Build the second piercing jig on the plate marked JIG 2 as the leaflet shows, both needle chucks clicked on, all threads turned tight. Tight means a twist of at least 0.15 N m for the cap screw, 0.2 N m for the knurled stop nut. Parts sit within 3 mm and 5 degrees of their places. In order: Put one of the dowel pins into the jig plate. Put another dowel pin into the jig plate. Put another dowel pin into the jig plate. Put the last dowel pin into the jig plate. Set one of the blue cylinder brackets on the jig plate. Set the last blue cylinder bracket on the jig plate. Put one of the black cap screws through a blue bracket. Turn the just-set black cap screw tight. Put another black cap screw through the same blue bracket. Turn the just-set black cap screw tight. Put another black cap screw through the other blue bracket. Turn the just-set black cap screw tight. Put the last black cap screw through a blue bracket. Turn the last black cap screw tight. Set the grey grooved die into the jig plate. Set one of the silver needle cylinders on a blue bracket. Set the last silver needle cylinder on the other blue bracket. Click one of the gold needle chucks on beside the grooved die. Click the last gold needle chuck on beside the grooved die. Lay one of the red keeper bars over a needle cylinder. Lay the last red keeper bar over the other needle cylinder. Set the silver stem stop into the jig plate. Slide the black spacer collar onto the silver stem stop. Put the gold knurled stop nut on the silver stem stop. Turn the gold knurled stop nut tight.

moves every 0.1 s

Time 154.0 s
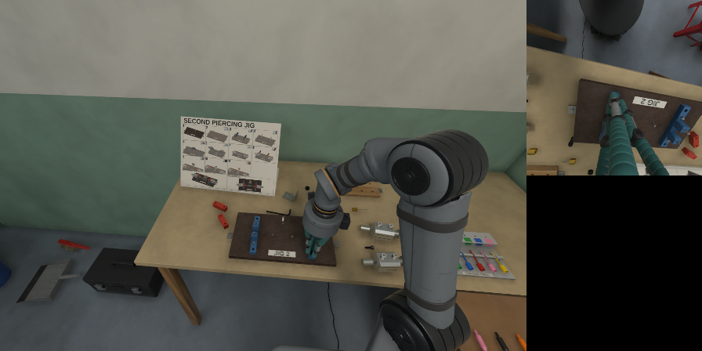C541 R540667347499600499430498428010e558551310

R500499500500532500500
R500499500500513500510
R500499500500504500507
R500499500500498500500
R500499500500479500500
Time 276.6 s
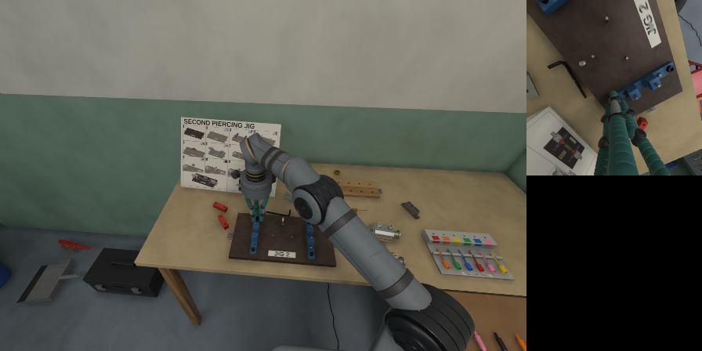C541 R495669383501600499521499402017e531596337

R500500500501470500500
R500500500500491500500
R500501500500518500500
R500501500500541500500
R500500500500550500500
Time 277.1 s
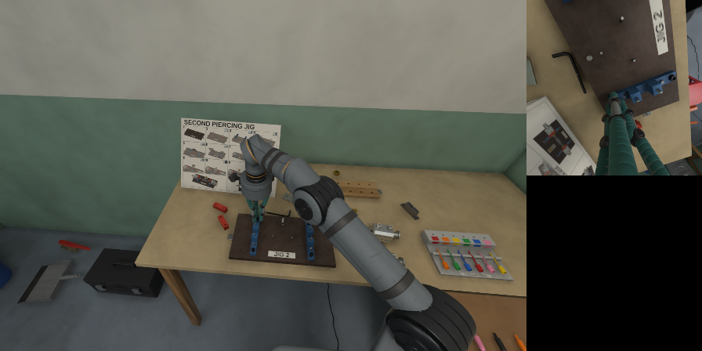C541 R495669383501600500528500404012e531596337

R500500500500551500500
R500500500500551500500e499512502
R500500500500548500510
R500500500500530500505
R500500500500508500500
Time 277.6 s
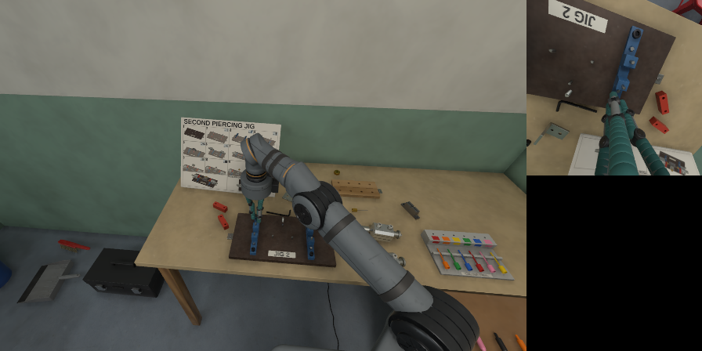C541 R495669383501600500441500420014e531600337

R500501500499481500500
R500501500500460500500
R500500500500451500500
R500499499500449500500
R500500500500449500500e500494499
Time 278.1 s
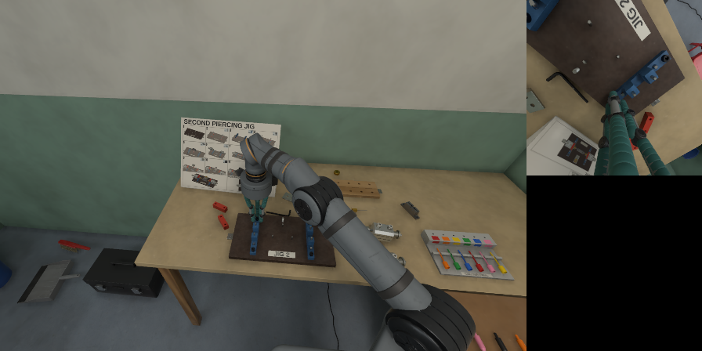C541 R495669383501600499502499400017e530596337

R500500501500453501483
R500500501500470501500
R500499500500491500500
R501500500500518500500
R501500500500540500500
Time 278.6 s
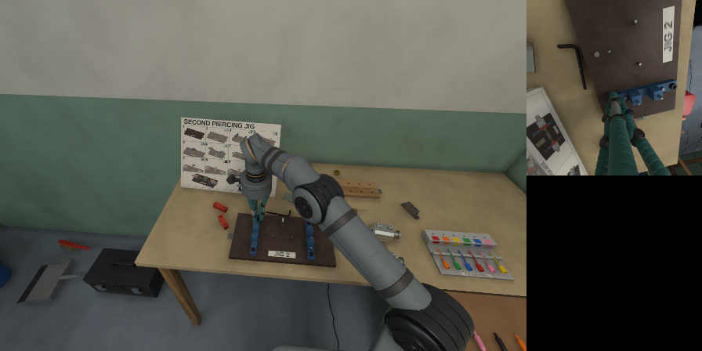C541 R495669383501600499542499409013e531595337

R501499500500550499500
R500499500500551499500
R500499500500551499500e499512501
R500499500500548500510
R501499500500531500505
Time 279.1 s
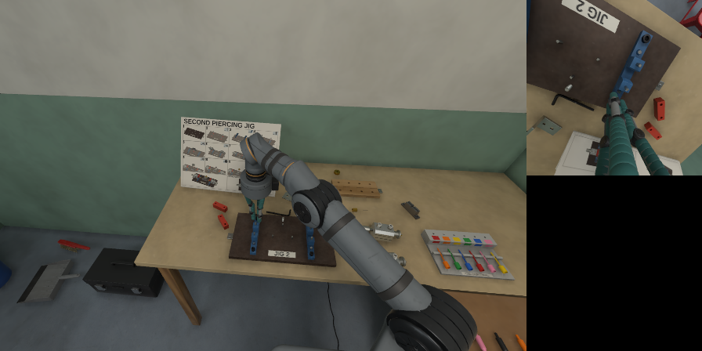C541 R495668383501600499453500412012e531599337

hold
R500501499500495500500
R499501500500487500500
R500500500500483500500
R500500500500482500500
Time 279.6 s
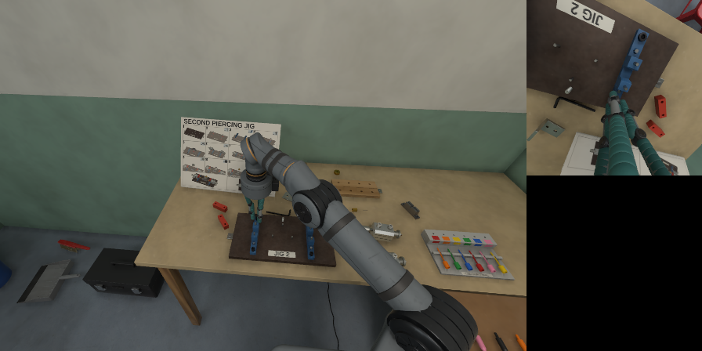C541 R495668383501600499451500413017e531599337

R500500500500483500500
R500500500500481500500
R499500500500469500500
R499500500500456500500
R500500500500451501500
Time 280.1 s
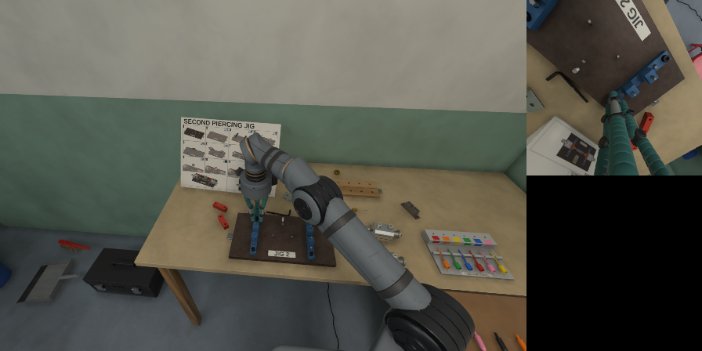C541 R495668383501600499502499400017e530595337

R501500500500453501483e502494499
R501500500501470500500
R500499500501491500500
R500500500500518500500
R500500500499541500500
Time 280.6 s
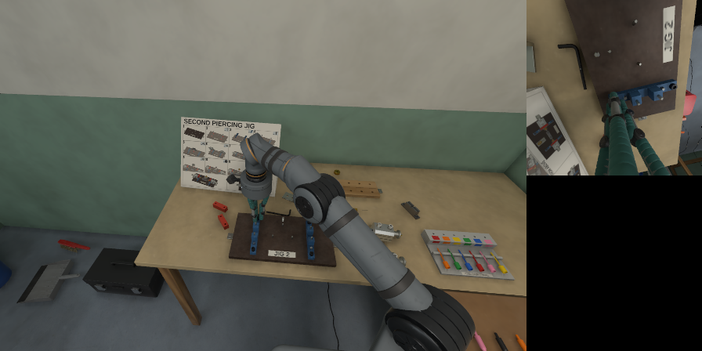C541 R495668383501600500536499407013e531594336

R500500500500550500500
R500500500500495500500
hold
hold
hold
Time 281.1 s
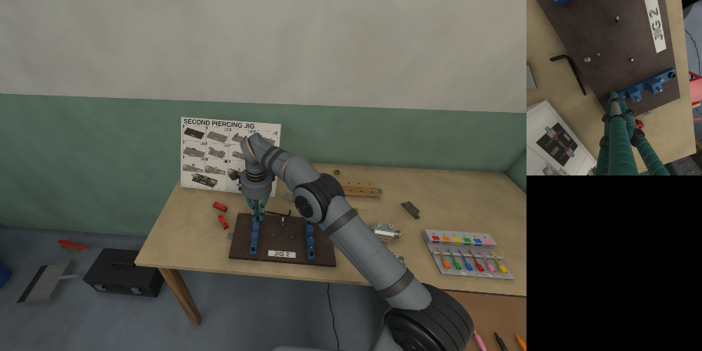C541 R495668383501600499523499403012e531594337

hold
R500500500500506500500
R500500500500512500500
R500500500500513500500
R500500500500496500500
